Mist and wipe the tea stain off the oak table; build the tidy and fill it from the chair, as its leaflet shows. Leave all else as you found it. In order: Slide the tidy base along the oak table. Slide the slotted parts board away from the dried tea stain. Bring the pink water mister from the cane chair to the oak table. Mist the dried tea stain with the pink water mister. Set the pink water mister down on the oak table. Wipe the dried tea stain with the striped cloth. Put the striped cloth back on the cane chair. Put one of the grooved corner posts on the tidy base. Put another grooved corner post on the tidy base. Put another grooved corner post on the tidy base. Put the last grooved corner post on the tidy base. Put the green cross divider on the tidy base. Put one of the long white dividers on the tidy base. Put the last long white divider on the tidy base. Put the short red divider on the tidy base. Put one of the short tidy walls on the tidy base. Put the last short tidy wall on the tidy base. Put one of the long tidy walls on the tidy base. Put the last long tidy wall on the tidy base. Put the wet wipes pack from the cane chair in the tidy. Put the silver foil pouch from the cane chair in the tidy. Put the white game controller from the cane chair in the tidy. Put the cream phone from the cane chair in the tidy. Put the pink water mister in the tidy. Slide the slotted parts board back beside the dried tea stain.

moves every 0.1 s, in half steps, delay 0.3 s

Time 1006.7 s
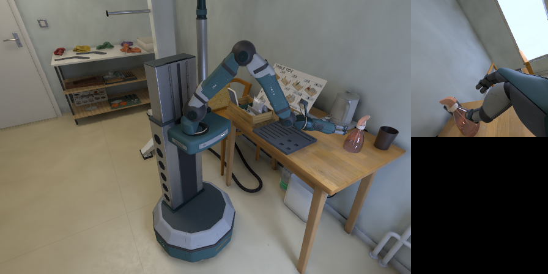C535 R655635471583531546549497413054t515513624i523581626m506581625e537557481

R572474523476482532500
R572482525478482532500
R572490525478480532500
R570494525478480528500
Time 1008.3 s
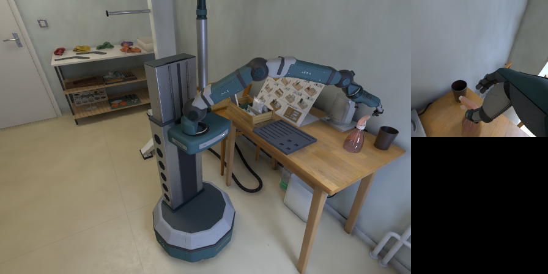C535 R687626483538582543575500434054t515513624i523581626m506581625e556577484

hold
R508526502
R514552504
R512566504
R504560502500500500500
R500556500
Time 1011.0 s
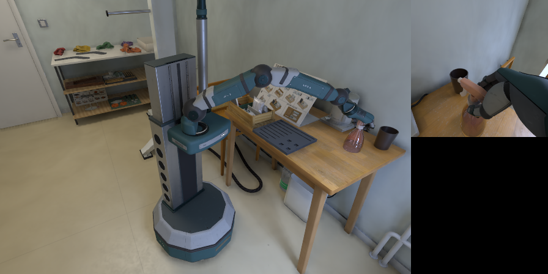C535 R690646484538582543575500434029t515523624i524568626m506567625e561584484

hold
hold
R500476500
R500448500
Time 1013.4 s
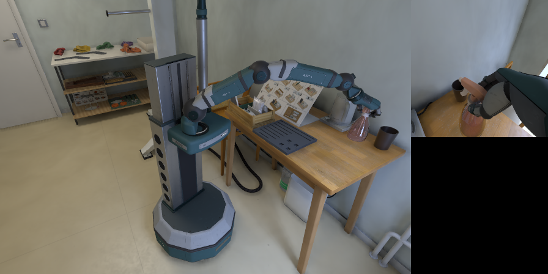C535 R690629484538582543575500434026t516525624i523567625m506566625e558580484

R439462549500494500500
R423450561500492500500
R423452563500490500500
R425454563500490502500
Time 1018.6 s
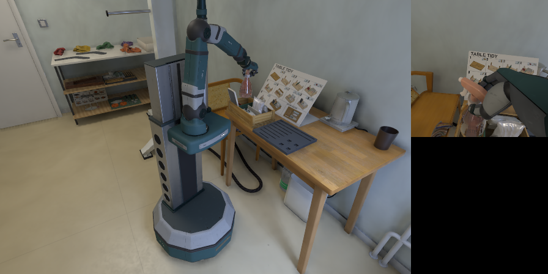C535 R566619598487582556597500522026t515525624i524567625m506566625e494541498

R498536498
R500542500
R500550500
R500548500
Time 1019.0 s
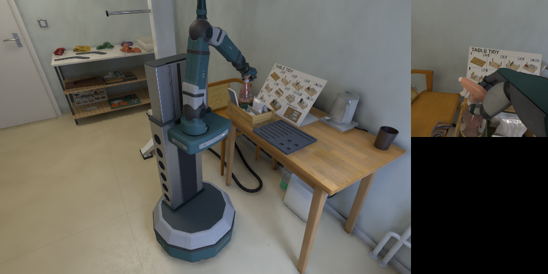C535 R566628598488581557597498523026t516525624i524567625m506566625e496542501

R500538498
R500526498
hold
hold
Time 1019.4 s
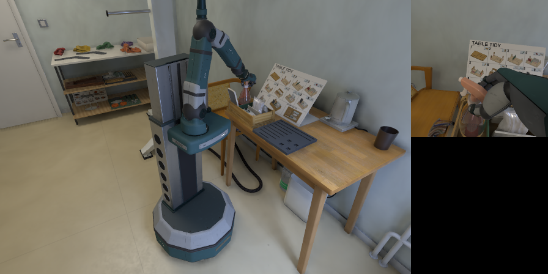C535 R566638598488581557597498523026t516525624i524567625m506566625e500543505

hold
hold
R500500500t502514497i499492498m500494498
Rt501505499i500497499m500498499
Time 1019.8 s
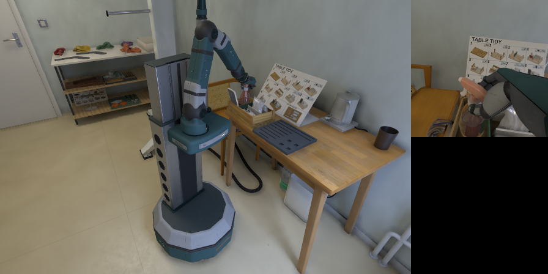C535 R566641598488581557597498523026t516525624i524567625m506566625e502544507

Rt500499500i500501500m500501500
Rt500497500i500503500m500503500
Rt500495500i500505500m500505500
Rt500487500i500514500m500515500
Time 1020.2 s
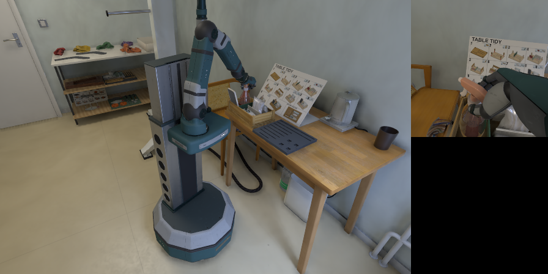C535 R566642598488581557597498523027t516524624i524567625m507566625e502544507

Rt500490500i500512500m500513500
Ri500507500
Rm500502500
hold
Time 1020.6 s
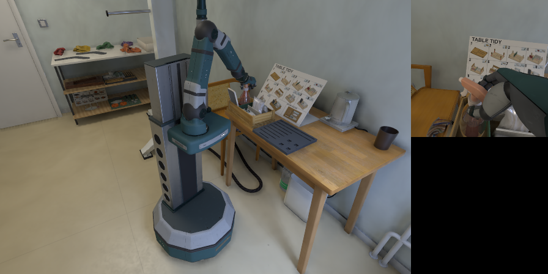C535 R566641598488581557597498523046t516516624i524577626m507577625e502544507

hold
hold
R500472500
R500442500
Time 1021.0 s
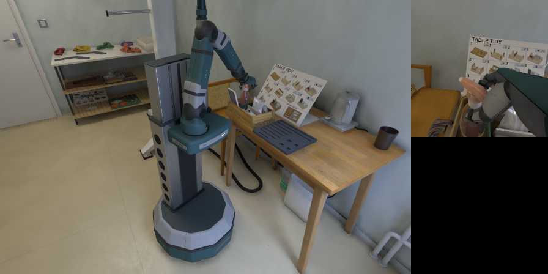C535 R566641598488581557597498523054t515512624i524581626m507581625e502544507

R498426498
R498428498
R500428500
R500432500
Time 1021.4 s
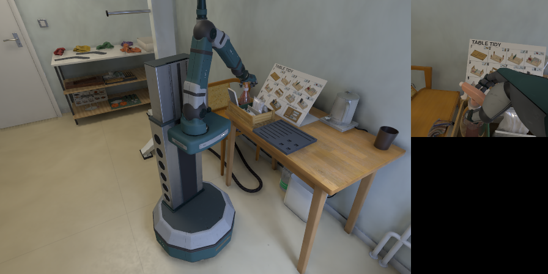C535 R566634598488581557597498523054t515512624i524581626m507581625e498542502

R500456500
hold
hold
hold
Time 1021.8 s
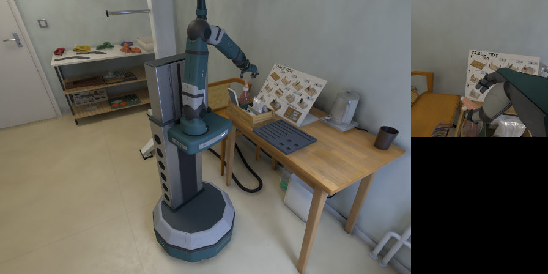C535 R566620598489581557597498523054t516512624i524581626m507581625e493541497

hold
Rt500498501i499504501m499495499
Rt499491501i496512501m498482489
Rt500482500i495517500m499469472
Rt500480498i494517498m500470458
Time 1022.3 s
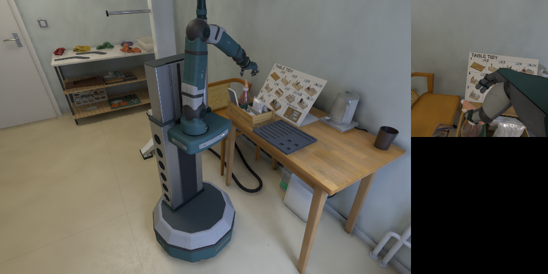C535 R566619598488581557597498523055t515512624i524581626m507581625e493541497

Rt500485498i494513497m503482466
Ri496507498
Rm500498493
Rm500499494
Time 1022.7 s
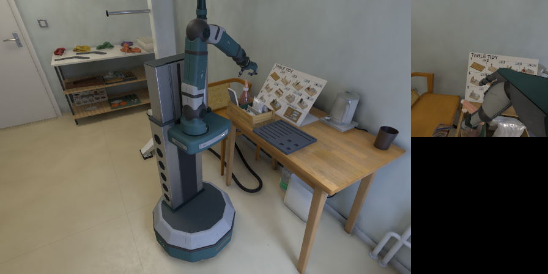C535 R566619598488581557597498523066t515493624i518601625m506547589e493541497

B501500500
B502500495
R500498500 B505500485
B508500473
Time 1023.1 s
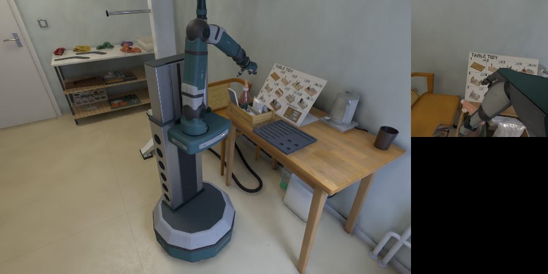C535 R566619598488581557597498523072t515488623i515606624m506543576e493541497

R502500498 B511500463
B513499453
R500500498 B516499444
R500498498500500500500 B518499437
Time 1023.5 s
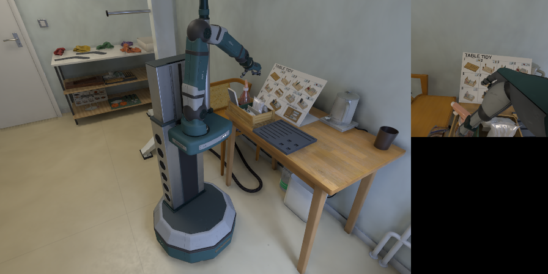C535 R574619589492581558599498516071t515488623i515606624m506543574e495541494

B520499430
R500500498 B522498424
B524498420
B524498419
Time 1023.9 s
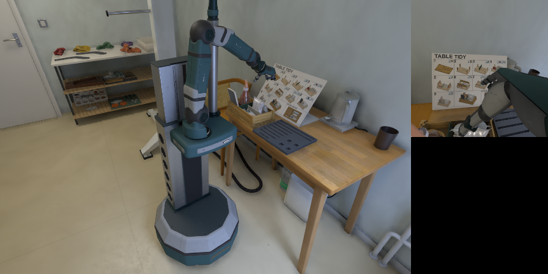C535 R591619568501581558600498501071t515488623i515606624m506543574e498541487

B524498418
B524498418
B524498420
B522498424
